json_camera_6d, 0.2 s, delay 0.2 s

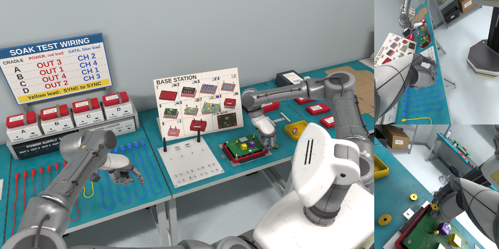R 354 88 1350, 2 77 64, 59 51 -63, 14, tips 16 35 134, 25 66 135, 7 65 135, -11 43 66. L -214 202 954, -11 81 58, -80 28 -53, 0, tips 27 -85 102, 31 -119 131, 6 -44 70, -11 -41 63. Base. Camera 998, -1 -76 -65
{"right": {"position": [0.354, 0.088, 1.350], "rotation": [0.811, -0.388, 0.438, 0.585, 0.512, -0.629], "gripper": 0.014, "thumb": [0.016, 0.035, 0.134], "index": [0.025, 0.066, 0.135], "middle": [0.007, 0.065, 0.135], "ring": [-0.011, 0.043, 0.066]}, "left": {"position": [-0.214, 0.202, 0.954], "rotation": [0.592, 0.522, -0.614, -0.799, 0.277, -0.534], "gripper": 0.000, "thumb": [0.027, -0.085, 0.102], "index": [0.031, -0.119, 0.131], "middle": [0.006, -0.044, 0.070], "ring": [-0.011, -0.041, 0.063]}, "base": [0.000, 0.000, 0.000]}

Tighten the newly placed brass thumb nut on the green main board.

{"right": {"position": [0.354, 0.088, 1.349], "rotation": [0.986, 0.094, -0.137, -0.166, 0.636, -0.754], "gripper": 0.000, "thumb": [0.017, 0.047, 0.130], "index": [0.024, 0.061, 0.133], "middle": [0.007, 0.059, 0.133], "ring": [-0.011, 0.045, 0.061]}, "left": {"position": [-0.213, 0.202, 0.954], "rotation": [0.592, 0.522, -0.614, -0.799, 0.276, -0.534], "gripper": 0.000, "thumb": [0.027, -0.085, 0.103], "index": [0.031, -0.119, 0.131], "middle": [0.006, -0.043, 0.070], "ring": [-0.010, -0.040, 0.064]}, "base": [0.000, 0.000, 0.000]}
